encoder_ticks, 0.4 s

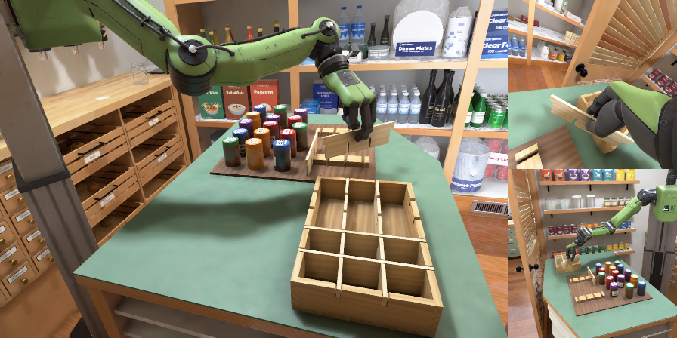R joints 23 45 70 -96 91, 452 -615 1031, 5 -8 -100, -32 -95 6, 0, tips 15 39 124, 25 53 126, 6 53 125, -10 41 58. Torso joints 867. Base. Camera -105 -985 1293, 52 72 -46, 78 -62 -8
2305,2557,2850,957,3083,0,15,39,124,25,53,126,6,53,125,-10,41,58,867,0,0,2048

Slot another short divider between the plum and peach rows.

2363,2583,2700,937,3185,0,19,58,116,21,42,121,5,44,120,-10,41,59,867,0,0,2048
